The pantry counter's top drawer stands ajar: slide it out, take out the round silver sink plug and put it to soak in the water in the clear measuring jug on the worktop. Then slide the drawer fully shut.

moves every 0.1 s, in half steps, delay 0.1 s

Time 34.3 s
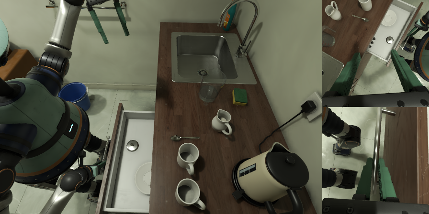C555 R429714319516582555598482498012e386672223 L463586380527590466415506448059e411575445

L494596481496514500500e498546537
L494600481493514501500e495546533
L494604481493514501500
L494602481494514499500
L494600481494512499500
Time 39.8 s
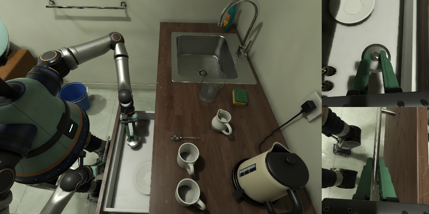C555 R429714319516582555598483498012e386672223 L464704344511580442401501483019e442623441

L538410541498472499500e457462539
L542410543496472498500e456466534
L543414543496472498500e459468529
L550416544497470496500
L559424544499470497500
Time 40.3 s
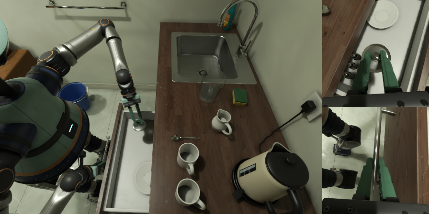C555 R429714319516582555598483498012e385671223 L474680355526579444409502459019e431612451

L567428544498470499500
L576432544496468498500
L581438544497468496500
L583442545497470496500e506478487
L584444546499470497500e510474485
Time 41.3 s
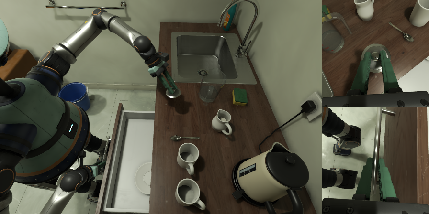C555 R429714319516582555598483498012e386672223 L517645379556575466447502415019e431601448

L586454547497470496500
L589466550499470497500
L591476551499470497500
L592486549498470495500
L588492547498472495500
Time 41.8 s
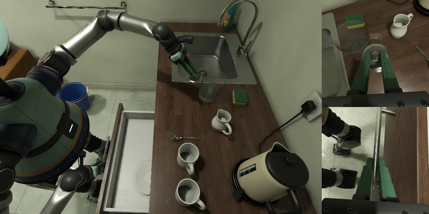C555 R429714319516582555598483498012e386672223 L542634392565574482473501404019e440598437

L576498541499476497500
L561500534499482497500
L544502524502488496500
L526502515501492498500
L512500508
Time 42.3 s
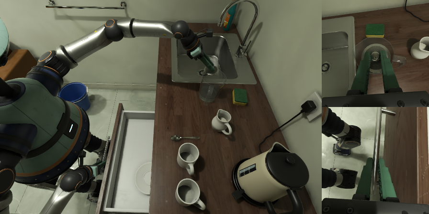C555 R429714319516582555598483498012e386672223 L560634401569572495492500400019e450600422

hold
hold
hold
L502506501
L504514500499500502500
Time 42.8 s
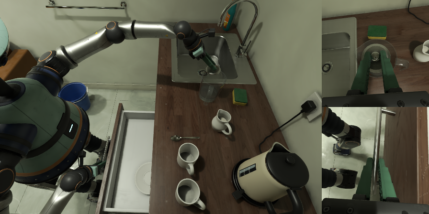C555 R429714319516582555598483498012e386672223 L562634402569572496494500400019e451601420

L509526500500500504500
L512536499502500505500
L512548497501500507500
L513552500499498506500
L513552500500498504500
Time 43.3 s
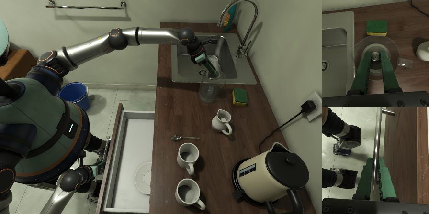C555 R429714319516582555598483498012e386672223 L565643402565576496494500400019e454605415

L513550502
L512550499
L511546501
L509540500
L508534502
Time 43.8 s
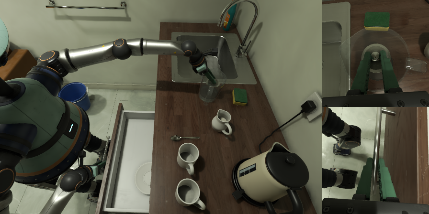C555 R429714319516582555598483498012e386672223 L568657402564576496495500400019e458613409

L504524500
L503514499
L502506501
L502502501500500500510
L500500500500500500508
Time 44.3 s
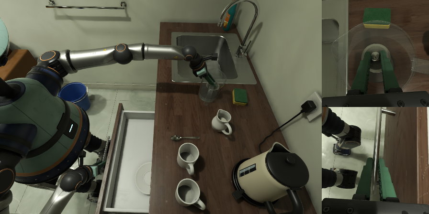C555 R429714319516582555598483498012e386672223 L569661402564576497495500400019e459617406

hold
hold
hold
hold
hold
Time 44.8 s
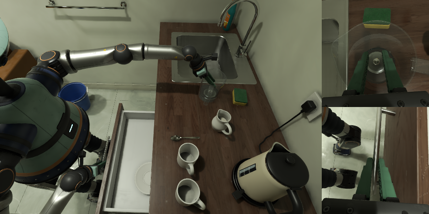C555 R429714319516582555598483498012e386672223 L569661402564576497495500400027e459617405

hold
hold
hold
L497490501
L493478501
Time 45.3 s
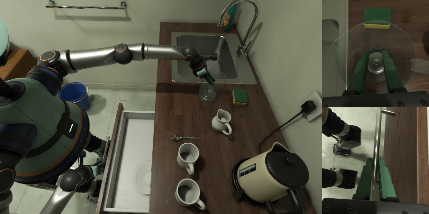C555 R429714319516582555598483498012e386672223 L569661402564576497495500400027e459617405

L484462501
R500502504 L477446502
R509502504501502498500 L470432503
R521502503498502495500 L462426501499502502500e474444543
R546504502497504488500 L451432500500502504500
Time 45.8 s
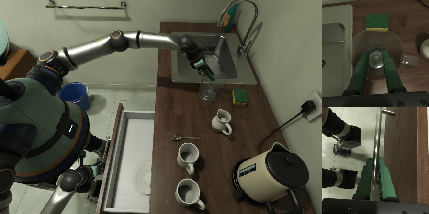C555 R429714319516582555598483498012e386672223 L563647402565576497495500400027e455608416

R571504501494504481500 L438446499501500507540
R593502501492506476500 L421464497500500509540
R609502500491508473500 L409476495498500513540
R616502499490508471500 L411486496500500513540
R619502498488510470500 L420492494501500512500
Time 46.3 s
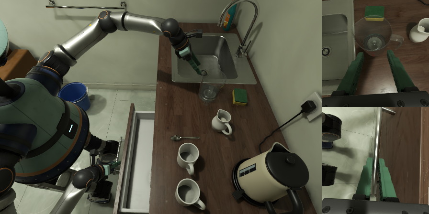C555 R449714319531581549594466498012e393676228 L542635402559581497495500400053e443595431

R619500498490510471500 L442498496500500509500
R617500497490510471500 L464498500499500506500
R611498496492510471500 L485500499
R597498496492508476500
R580498497494506481500
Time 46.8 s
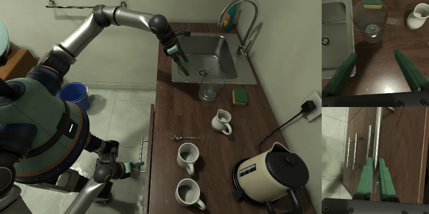C555 R478714318553575539582443498012e404680236 L531634401555583497495500400080e436593438

R563498498496506485500 L502502501
R546498498498504490500
R534498499
R523498498
R514498498
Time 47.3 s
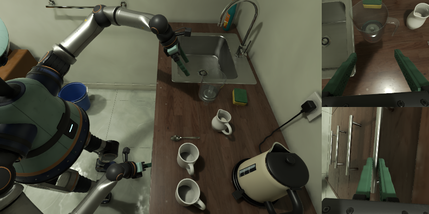C555 R492714317560572536577437498012e410680241 L531634401555584497495500400080e436593438

R507498499
R510498498
hold
hold
hold
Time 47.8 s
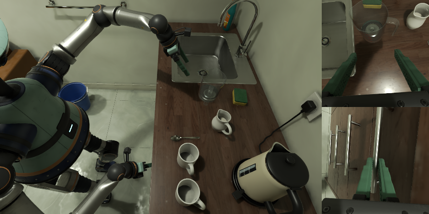C555 R493714317560572536577437498012e411680241 L531634401555584497495500400080e436593438

hold
L504502500
hold
hold
hold
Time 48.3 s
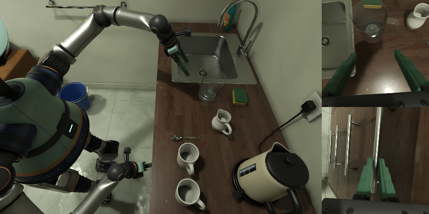C555 R493714317560572536577437498012e411680241 L531634401555584497495500400080e437593438

R500500500500500500500
hold
L500500500
hold
R500500500500500500518
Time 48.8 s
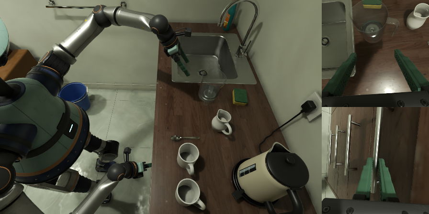C555 R493714317560572536577437498012e411680241 L531634401555584497495500400080e437593438

hold
hold
R500502500
R500500500
R499494497501500498500
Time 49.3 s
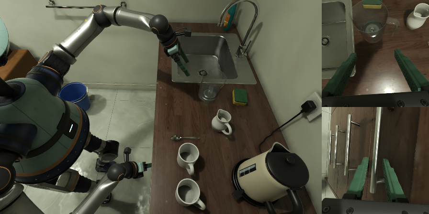C555 R493714317560572536577437498030e411680241 L531634401555584497495500400080e437593438

R495486493
R481480489
R464474487500498500500
R450466484500496500500
R437458483500492500540
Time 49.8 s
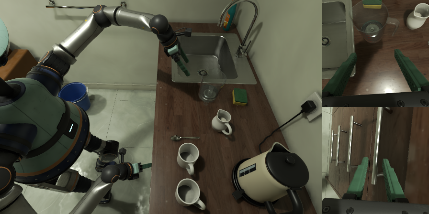C555 R487709315560571537577436499030e409679238 L531634401555584497495500400080e437593438

R426454482500488500540
R428456483500486500540
R435462484500486500540
R448472488500488500500
R466480492499492502500
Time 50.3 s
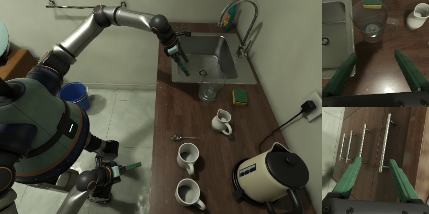C555 R469698310556571543576435507063e400671225 L531634401555584497495500400080e437593438

R479488497499494502500
hold
R498500499500500500500
hold
hold
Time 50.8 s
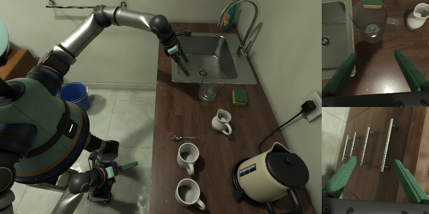C555 R465695309554571545576436510080e398667221 L531634401555584497495500400080e437593438

hold
hold
hold
hold
hold
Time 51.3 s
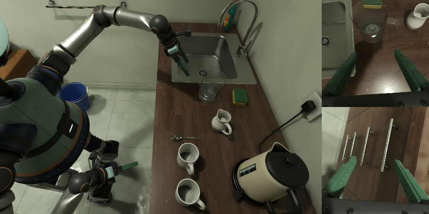C555 R465695309554571545576436510080e398667221 L531634401555584497495500400080e437593438

hold
hold
hold
hold
hold
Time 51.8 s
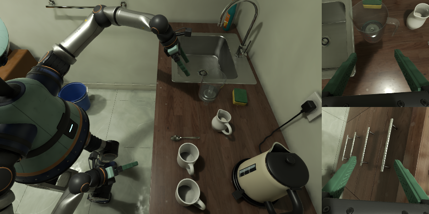C555 R465695309554571545576436510080e398667221 L531634401555584497495500400080e437593438

hold
hold
hold
hold
hold
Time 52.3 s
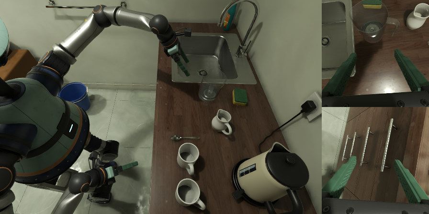C555 R465695309554571545576436510080e398667221 L531634401555584497495500400080e437593438

done
